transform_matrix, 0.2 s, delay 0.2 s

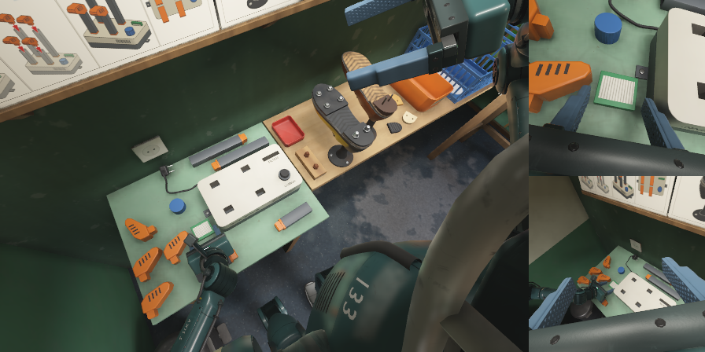R 359 -76 593, 47 72 -51, 83 -56 -4, 110. L 385 226 42, 71 5 -70, 7 -100 0, 65. Base. Camera 169 149 797, 37 -21 -90, -45 -89 2
right matrix: 0.315 0.826 0.467 0.359 0.407 -0.562 0.720 -0.076 0.857 -0.037 -0.513 0.593; gripper: 0.110
left matrix: 0.699 0.072 0.711 0.385 0.047 -0.997 0.055 0.226 0.713 -0.005 -0.701 0.042; gripper: 0.065
base: 0.000 0.000 0.000

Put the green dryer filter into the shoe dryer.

right matrix: 0.315 0.826 0.467 0.359 0.407 -0.562 0.720 -0.076 0.857 -0.037 -0.513 0.594
left matrix: 0.699 0.072 0.711 0.395 0.047 -0.997 0.054 0.226 0.713 -0.004 -0.701 0.015
